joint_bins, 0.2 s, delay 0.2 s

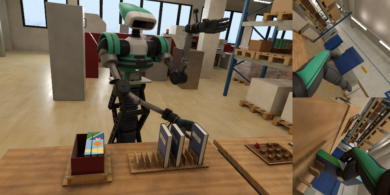R joints 40 0 -80 53 -53 -39 22, 582 84 107, 92 -33 -22, 32 94 -9, 22, tips 15 28 124, 21 65 126, 4 65 124, -12 62 122, -27 62 109. L joints 50 1 1 128 6 -80 90, 504 178 747, 74 -66 12, -66 -75 -8, 96, tips 15 12 123, 21 -106 124, 4 -106 125, -13 -107 122, -28 -104 102. Torso joints 433. Base. Camera 1193 -705 662, -77 55 -33, 55 83 9

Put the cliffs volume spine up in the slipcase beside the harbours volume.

128 130 130 134 135 129 122 13 128 128 128 128 126 127 128 127 128 129 127 128 128 127 128 128 128 128 128 128 128 128 255 128 128 128 128 128 128 128 128 128 128 128 128 128 128 128 128 128 128 128
